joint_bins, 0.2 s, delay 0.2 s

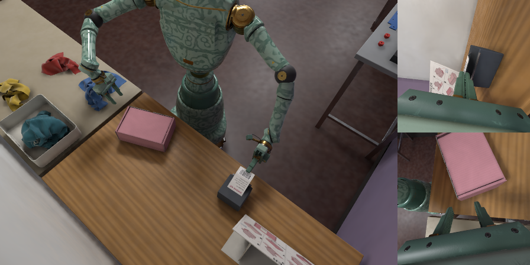R joints 70 51 -74 88 123 -84 -36, 506 -227 157, 0 47 -88, 100 0 0, 49. L joints 67 62 -120 61 -79 -57 118, 573 512 109, 97 -19 -13, -12 3 -99, 0. Torso joints 375. Base. Camera 1131 528 1334, -45 -22 -86, -43 91 0

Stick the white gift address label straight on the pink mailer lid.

128 127 128 127 128 128 128 113 139 141 128 143 117 142 124 1 128 128 128 128
